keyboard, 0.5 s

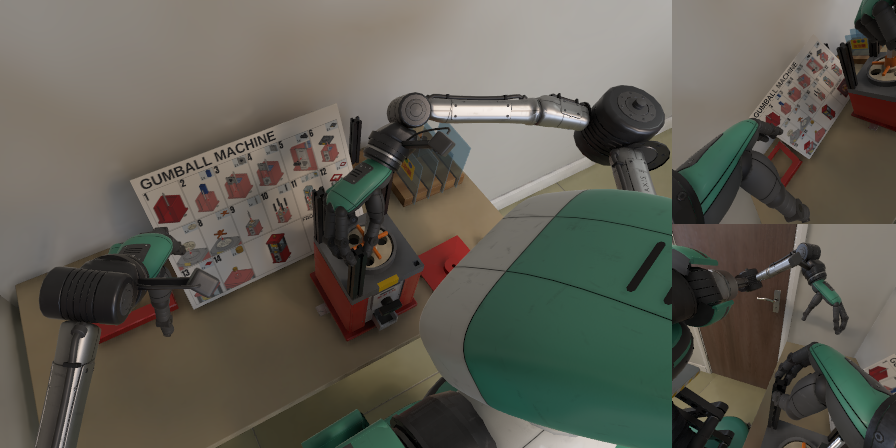R 37 620 364, 7 84 -54, -88 -20 -42, 14, tips 15 32 124, 24 61 125, 7 60 125, -10 42 56, -22 42 51. L -227 608 300, -1 100 0, 9 0 -100, 96, tips 15 16 121, 21 -108 123, 4 -110 123, -13 -111 119, -28 -108 100. Base. Camera 925, 1 83 56, 100 -1 0

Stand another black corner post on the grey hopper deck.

R> w1 z4 thumb -3 -28 12 index 3 17 5 middle 1 16 6
